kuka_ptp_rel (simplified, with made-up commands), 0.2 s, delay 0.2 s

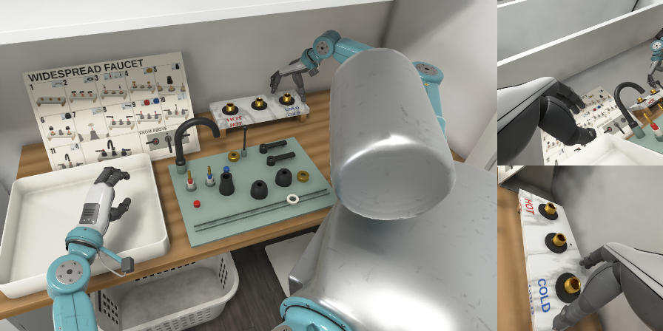R joints 90 82 -73 84 88 -59 -2, 539 -539 92, -1 -2 -100, 100 6 -1, 96, tips 16 -13 123, 21 101 126, 4 106 126. L joints 48 42 -34 98 126 -29 -57, 588 109 148, 35 -78 -52, -37 39 -84, 40, tips 15 -19 124, 21 -75 125, 4 -74 125. Torso joints 229. Base. Camera 81 375 709, 40 -60 -69, -82 -57 2

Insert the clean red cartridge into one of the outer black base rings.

R: PTP_REL {A1 1.47, A2 1.17, A3 1.39, A4 3.00, A5 -0.70, A6 -2.94, A7 2.09}
R: GRIP(77.2)
R: SET_thumb({thumb_x 0.8, thumb_y 14.5, thumb_z 1.2})
R: SET_index({index_x -0.7, index_y -10.4, index_z -0.1})
R: SET_middle({middle_x 0.1, middle_y -12.2, middle_z 0.0})
L: PTP_REL {A1 -0.02, A2 0.03, A3 0.01, A4 0.06, A5 0.00, A6 0.02, A7 0.01}
L: GRIP(40.4)
